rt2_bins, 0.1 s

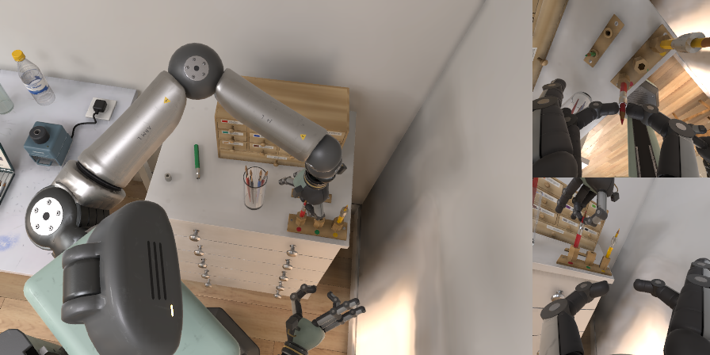R 399 -161 88, 95 30 8, 22 -84 50, 32, tips 0 -25 129, 23 99 132, 0 24 131, -23 101 131. L 523 17 126, -1 4 -100, -29 -96 -4, 8, tips 0 15 129, 23 -83 143, 0 -10 130, -23 -83 143. Base. Camera 86 -195 1125, 37 30 -88, 70 -71 5

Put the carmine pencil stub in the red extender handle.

0 128 128 128 128 128 128 191 128 128 128 128 128 128 128 128 128 128 128 128 128 128 128 128 128 128 197 128 130 128 128 124 125 128 126 128 128 124 125 128 128 128
